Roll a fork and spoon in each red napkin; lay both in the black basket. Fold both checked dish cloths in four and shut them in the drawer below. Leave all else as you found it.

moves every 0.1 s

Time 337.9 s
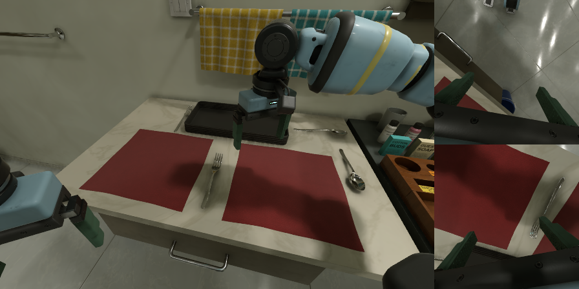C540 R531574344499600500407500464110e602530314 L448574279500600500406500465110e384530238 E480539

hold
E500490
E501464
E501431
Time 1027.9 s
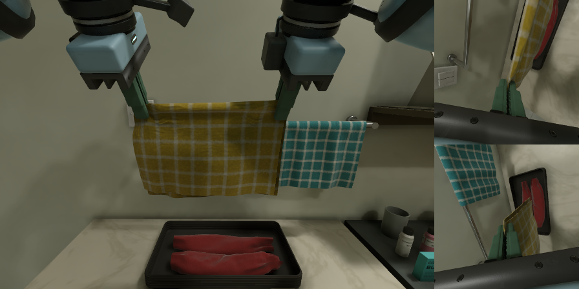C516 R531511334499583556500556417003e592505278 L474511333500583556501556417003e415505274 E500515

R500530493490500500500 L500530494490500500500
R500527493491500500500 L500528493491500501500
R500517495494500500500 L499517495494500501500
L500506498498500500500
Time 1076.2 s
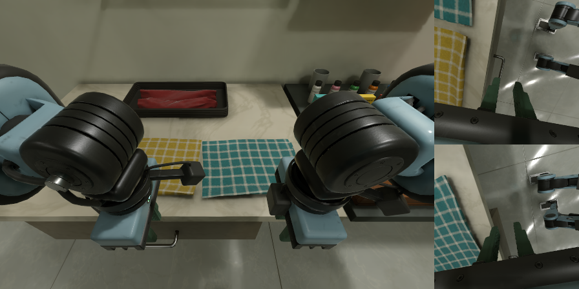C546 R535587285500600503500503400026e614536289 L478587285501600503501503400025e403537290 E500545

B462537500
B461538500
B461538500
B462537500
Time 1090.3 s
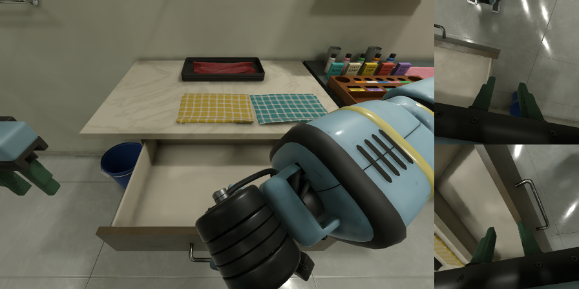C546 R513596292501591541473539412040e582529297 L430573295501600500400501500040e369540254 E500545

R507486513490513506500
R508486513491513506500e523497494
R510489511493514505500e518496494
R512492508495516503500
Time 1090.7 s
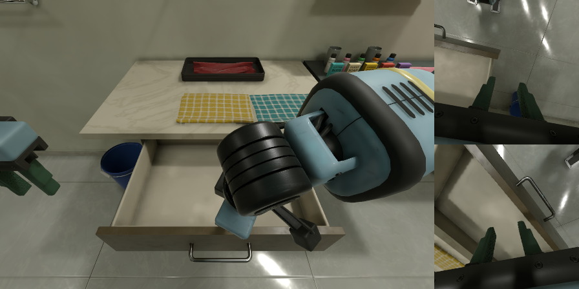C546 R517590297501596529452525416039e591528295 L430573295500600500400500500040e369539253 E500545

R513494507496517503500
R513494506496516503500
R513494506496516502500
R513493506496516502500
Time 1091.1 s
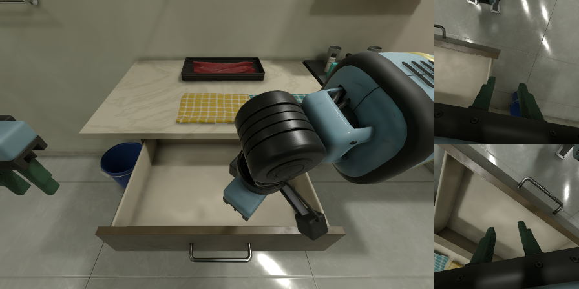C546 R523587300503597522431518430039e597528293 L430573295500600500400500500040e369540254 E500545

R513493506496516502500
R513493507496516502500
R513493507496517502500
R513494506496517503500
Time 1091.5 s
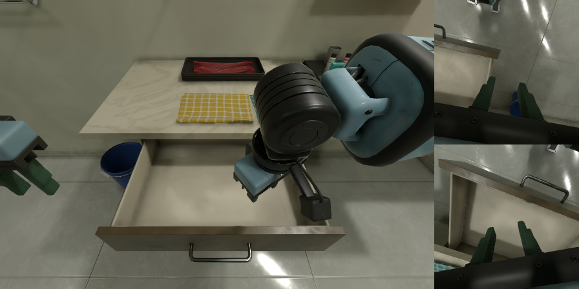C546 R528584303505599515415512448039e603528291 L430573295500600500400500500040e369540254 E500545

R513494506496516503500
R512494506496516502500e511496494
R512493506496516502500
R512493506496516502500
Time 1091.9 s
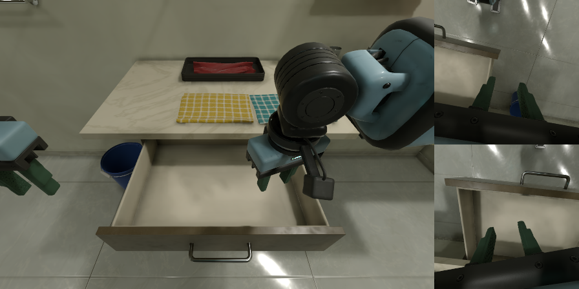C546 R534582305503600508405506470039e608528288 L430573295500600500400500500040e369540254 E500545

R512494506496516502500
R512493507496516503500
R512493507496516503500
R511494506497515502500
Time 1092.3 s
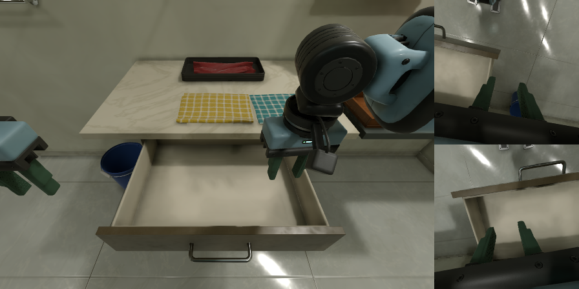C546 R539579308500600501400500494039e612528286 L430573295500600500400500500040e369540254 E500545

R507496503498510501500
hold
hold
hold
B503499500
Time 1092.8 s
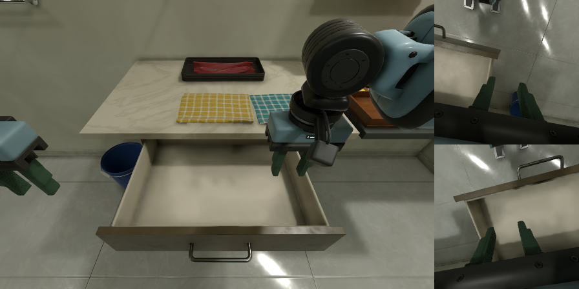C546 R540578309500600500400500500039e614528285 L430573295500600500400500500040e369540254 E500545

B511496500
B524491500
R501502503 B536487500
B546484501
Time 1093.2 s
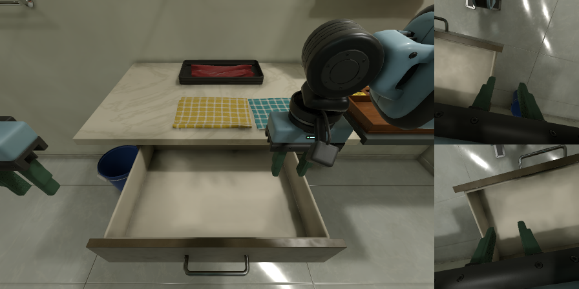C546 R540578309500600500400500500039e614528285 L430573295501600500400501500040e369540254 E500545

B554481501
B557479501
B559479500
B557480500
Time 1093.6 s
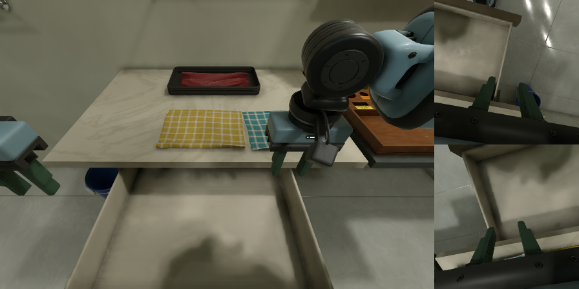C546 R540578309500600500400500500039e614528285 L430573295500600500400500500040e369540253 E500545

B552481500
B544484501
B535487501
B524492500
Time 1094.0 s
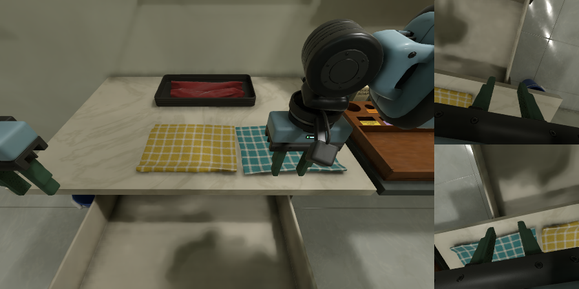C546 R540578309500600500400500500039e613528284 L430573295500600500400500500040e369540253 E500545

B511496500
hold
hold
hold
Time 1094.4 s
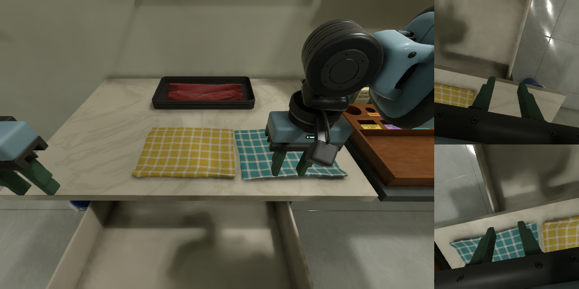C546 R540578309500600500400500500039e614528285 L430573295500600500400500500040e369540254 E500545

hold
hold
hold
R489501504 L507501516
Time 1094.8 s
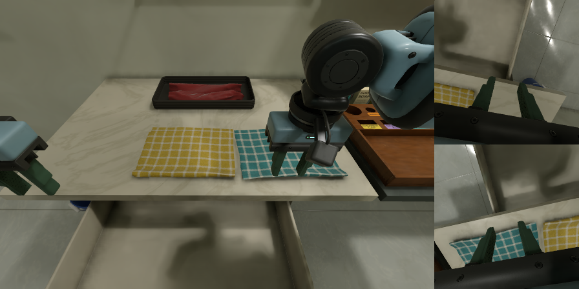C546 R540578309500600500400500500039e614528285 L430573295500600500400500500040e369540254 E500545

R479502509500500500503 L513503533
R475504511 L516505541
R475503510 L516504541500500500503
R476502509 L516503539
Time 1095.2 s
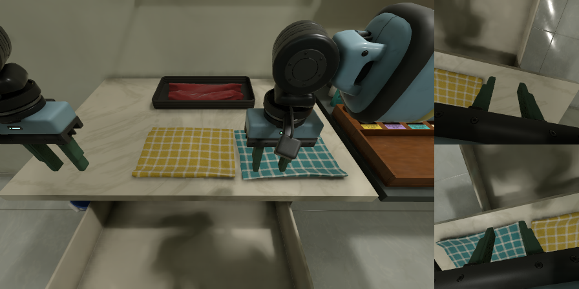C546 R530579313500600500400500500042e604528290 L436574311500600499400500500043e377540266 E500545

R476502510 L515503539e522498526
R475503511e476498509 L515504540e524495525
R475503511 L516503540e525498524
R475502510 L516503539
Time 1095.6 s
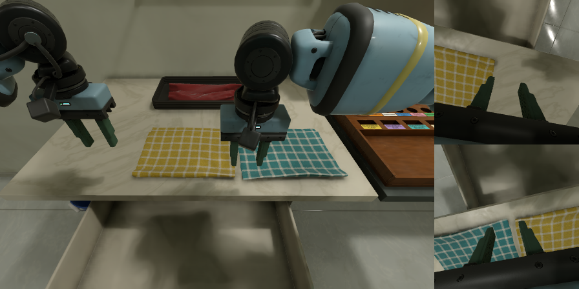C546 R520580317500600500400500500042e594528294 L443576328500600499400500500043e388540278 E500545

R475504509 L516505540
R476502510 L515503540
R476503510 L516504538
R477505508501500500500 L522507531
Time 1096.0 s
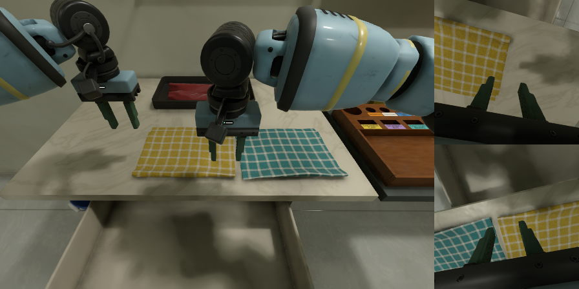C546 R509581321500600500400500500042e582529297 L450578345500600499400500500043e401539288 E500545

R478507505502500500500 L528510524
R479507504503500501500e481499502 L530512521
R479507504503500501500 L530512520
R479508504503500500500 L530512520
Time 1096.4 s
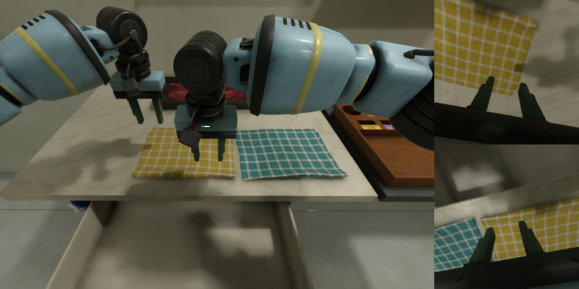C546 R499585324500600503400500500042e573530298 L462583355500600499400500500043e416541295 E500545

R478509504502500500500 L530513520
R478508504502500500500 L531512520
R479508504503500500500 L530512518
R483512502 L525515511
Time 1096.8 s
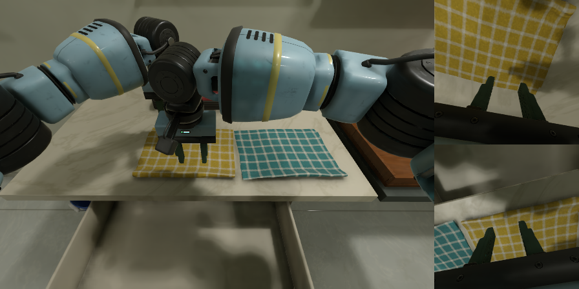C546 R490589325500600506400500500042e564532299 L475588363500600499400500500043e434542299 E500545

R486517501 L520519504
R488519500 L517520501
R489517500 L516518500
R493510500 L511511500
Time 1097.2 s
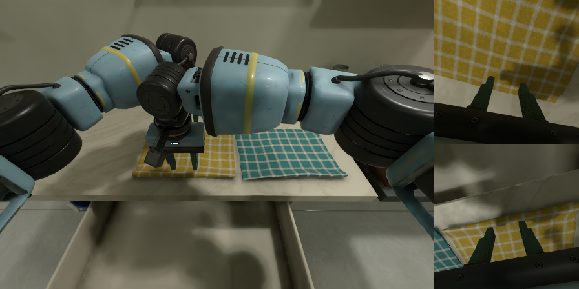C546 R484596326500600507400500500042e558537299 L483597364500600500400500500043e442545299 E500545

hold
hold
hold
hold
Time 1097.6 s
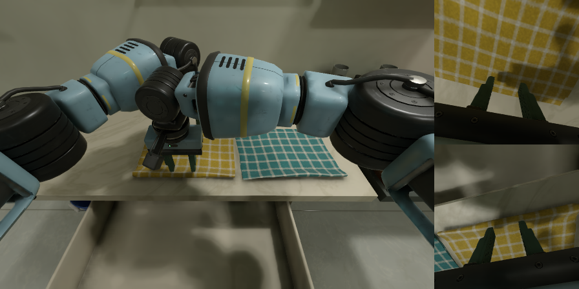C546 R484597326500600507400500500042e557537299 L484598364500600500400500500043e443546299 E500545

R500504500 L500504500
R499509500 L499509500
R498511500e498504500 L498511500
R498510500e497502500 L499510500
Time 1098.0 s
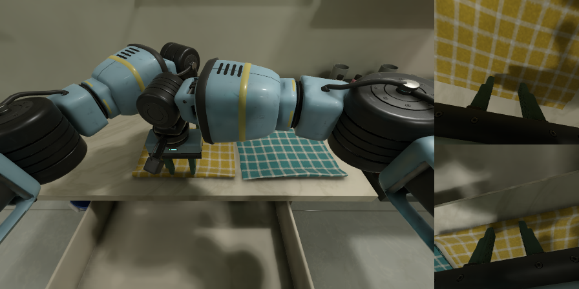C546 R483600325500600507400500500042e557538298 L484601364500600500400500500043e442547299 E500545

R499506500 L500506500
hold
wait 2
R500501500 L500501500
R500502500 L500502500
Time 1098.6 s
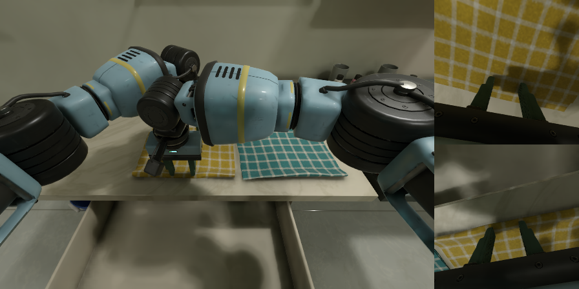C546 R483601325500600507400500500042e557539299 L484602364500600500400500500043e442548299 E500545

R500503500 L500503500
R500503500 L500504500
R500503500 L500504500
R500503500 L500503500
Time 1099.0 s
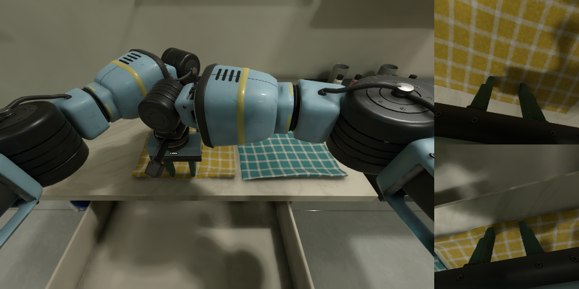C546 R483602326500600507400500500042e557540299 L484603364500600500400500500043e442549299 E500545

R500503500 L500503500
R500504500 L500504500
R500504500499500500497 L500504500500500500496
hold
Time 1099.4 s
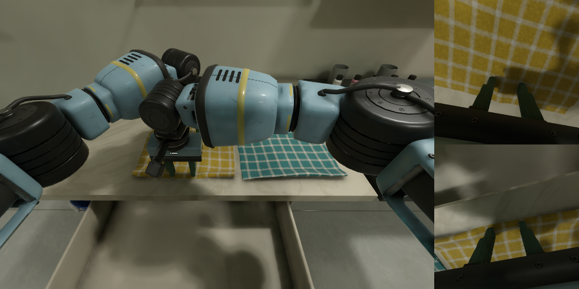C546 R483603326500600507400500500040e557540299 L484603364500600501400500500039e442549300 E500545

R500503500
hold
R500503500500500500495 L499504500499500500496
hold
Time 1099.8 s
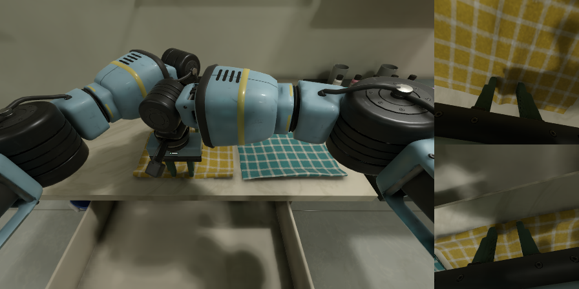C546 R483603326500600507400500500035e557540299 L484603364500600500400500500035e442549299 E500545

L500503500
R500504501
R500504501500500499496 L500504500500500500495
R500503500
R501503500500500500500
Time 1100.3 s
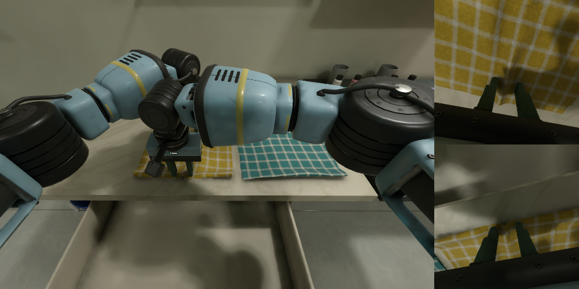C546 R483603326500600507400500500031e556540299 L484603364500600501400500500031e442549300 E500545

hold
R500503500500500500495 L500504500499500500496
R500504500
L500503500
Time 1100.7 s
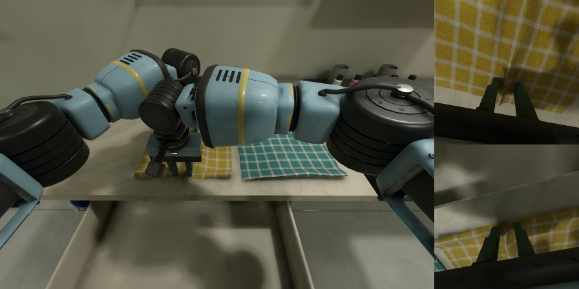C546 R483603326499600508400499500026e557540299 L484603364500600500400500500027e442549300 E500545

hold
R501503500499500499496 L499504500500500500495
hold
hold
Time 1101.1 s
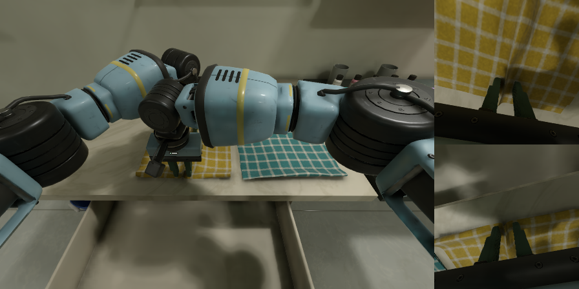C546 R483603326500600507400500500023e557540299 L484603364500600501400500500022e442549299 E500545

R500504501500500500500
R500504501500500500496 L500504500499500500496
R500503500
hold
hold
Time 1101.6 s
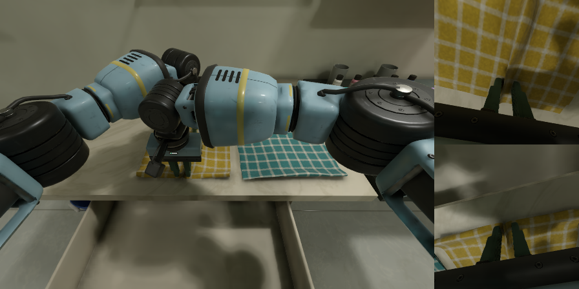C546 R483603326500600507400500500019e557540299 L484603364500600500400500500019e442549299 E500545

R500504500500500500495 L500504500500500500495
hold
R501503500
hold
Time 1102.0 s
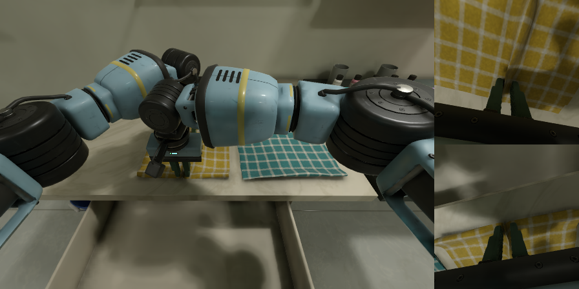C546 R483603326500600507400500500014e557540299 L484603364500600501400500500014e442549299 E500545

R500503501499500500496 L499504500499500500496
R500504501
L500503501500500500500
R500503500
R500503500500500500496 L500504500500500500496
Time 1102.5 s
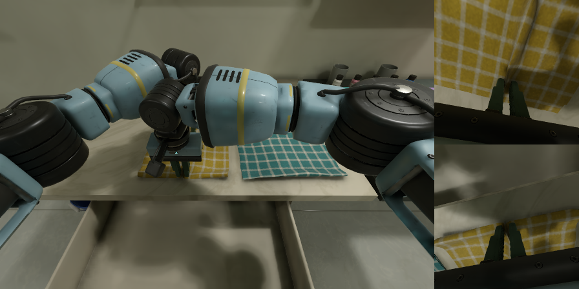C546 R483603326500600507400500500011e557540299 L484603364500600501400500500011e442549300 E500545

hold
R500503501500500500497 L499504500499500500497
hold
hold
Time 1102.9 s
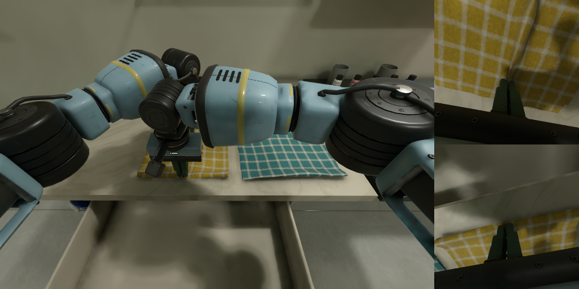C546 R483603326499600507400499500004e557540299 L484603364500600500400500500002e442549299 E500545

hold
hold
R500504501500500499504 L499504500500500500504
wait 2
R501503500
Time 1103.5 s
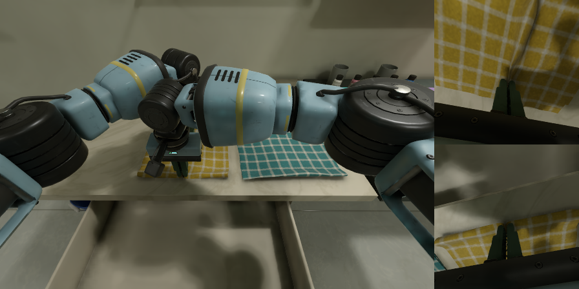C546 R483603326500600507400500500004e556540299 L484603364500600501400500500002e442549300 E500545

hold
R500503501500500500500
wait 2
R500500500 L498501501
R500497500 L498497501
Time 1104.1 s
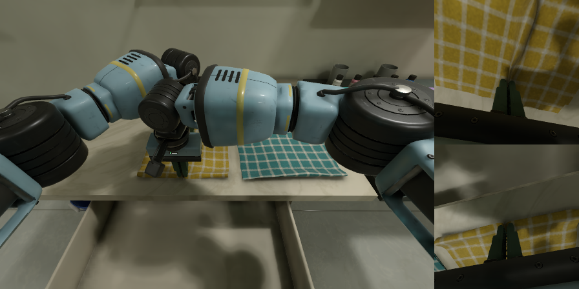C546 R483602326500600507400500500004e556540299 L484603364500600500400500500002e442549299 E500545

R500494500 L499494501499499500500
R501491500 L500491500
R501489500 L500489499
R500486500 L500487500
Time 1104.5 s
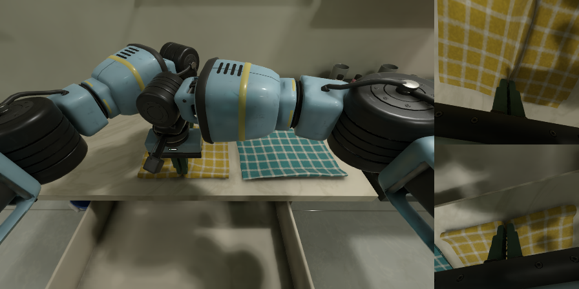C546 R483599325500600507400500500004e557538299 L484600364500600500400500499002e442547299 E500545

R500485500 L500485500
R500485500 L500484500
R500485500 L500485500
R500486500 L500486500
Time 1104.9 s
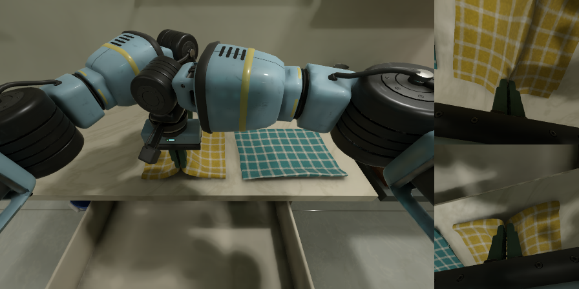C546 R483592325500600507400500500004e557535298 L483593364500600500400500499002e443543299 E500545

R500491500 L500491500
hold
hold
hold
hold
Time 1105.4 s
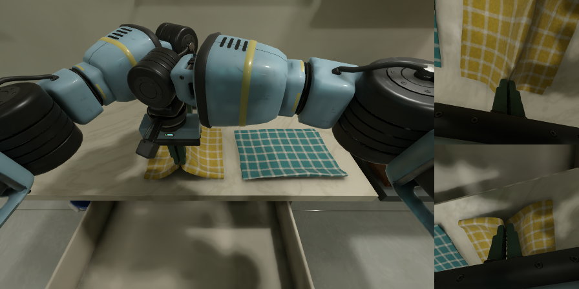C546 R483590325500600507400500500004e557534298 L483591364500600500400500499002e443542299 E500545

R500493500 L500493500
R500486499 L500486499
R500483499e500488499 L500482499
R500483499 L500483499
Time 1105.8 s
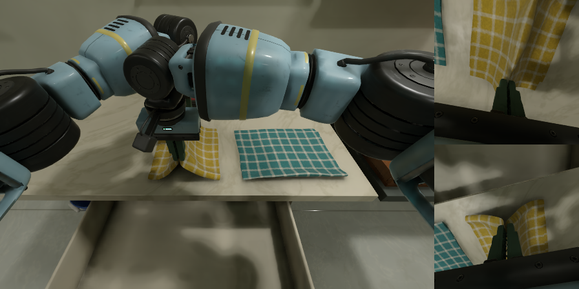C546 R483585325500600507400500500004e557531298 L483586364500600500400500499002e443540299 E500545

R500483499 L500483499
R500484499 L500484499
R500484499 L500484499
R500486498 L500487498
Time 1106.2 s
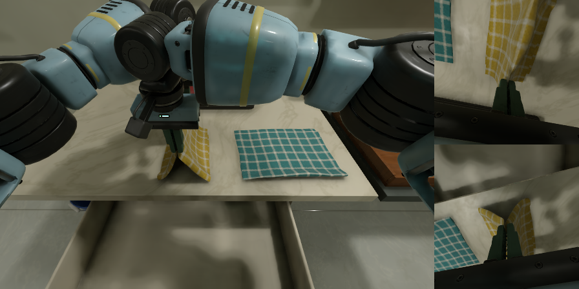C546 R483578325500600507400500500004e557528297 L484579364500600500400500499002e444536299 E500545

R500487498 L500487498
R500488498 L500487498
R500487498 L500487498
R500487498 L500488498
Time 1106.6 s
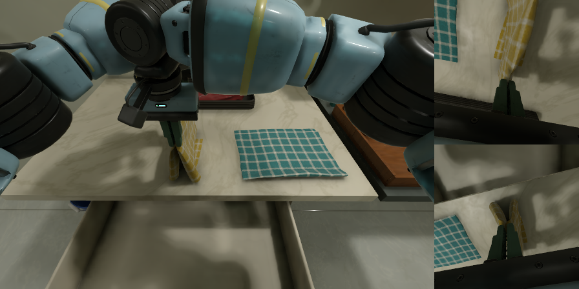C546 R483572324500600507400500500004e557525296 L484573363500600500400500499002e444533299 E500545

R500488498 L500487498
R500488498 L500488498
L500493499
R500498500
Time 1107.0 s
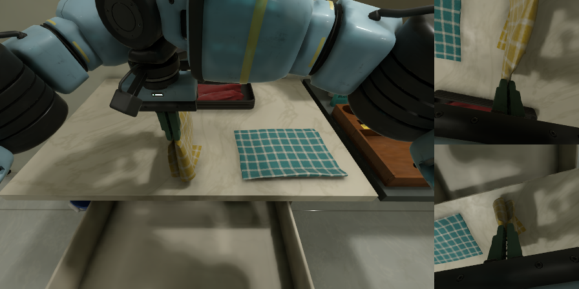C546 R483568323500600507400500500004e556523296 L484568362500600500400500499002e444530298 E500545

hold
R500500500
hold
hold
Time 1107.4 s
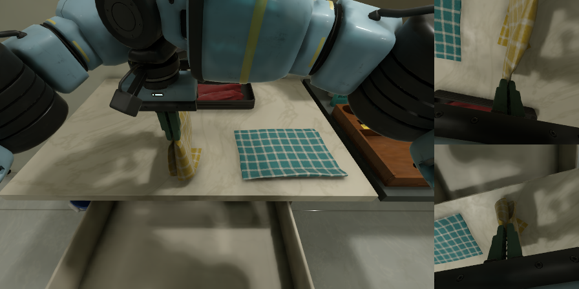C546 R483568323500600507400500500004e556523296 L484568362500600500400500499002e444530298 E500545

hold
R500500499
hold
hold
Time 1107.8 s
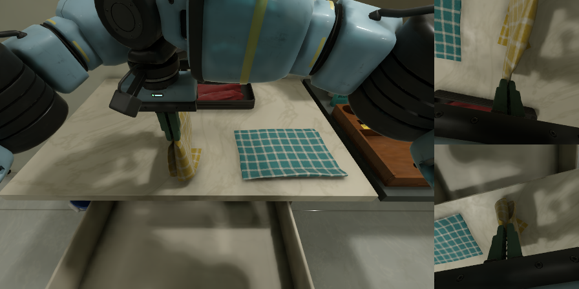C546 R483568323500600507400500500004e556523296 L484568362500600500400500499002e444530298 E500545

hold
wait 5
R497500497e499495498 L498500497
R495499494e497495498 L496500493
R495499492 L494499492
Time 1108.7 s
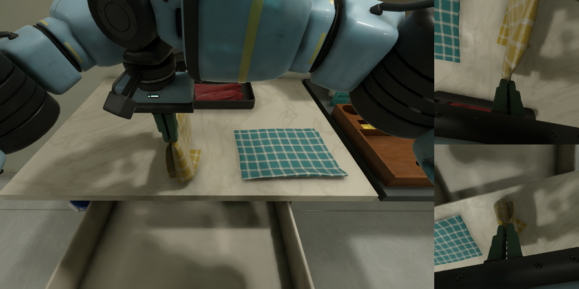C546 R482567321500600507400500500004e556521295 L482568360500600500400500499002e441531298 E500545

R495499492 L495499492
R495500492 L495500491
R496500492 L495501492
R499503494 L499504495
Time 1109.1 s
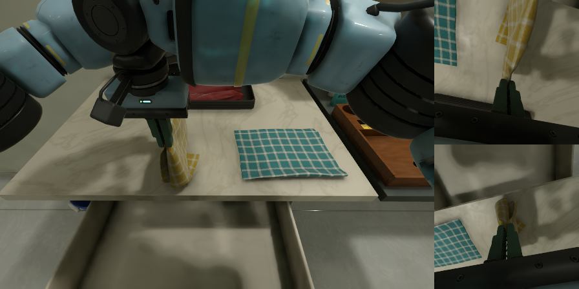C546 R480567318500600507400500500004e555521295 L480568357500600500400500499002e435532298 E500545

R503507497 L503507497
R505509500 L505509499
R505510500 L505510500
R507511499500500501500 L508511499500501501500
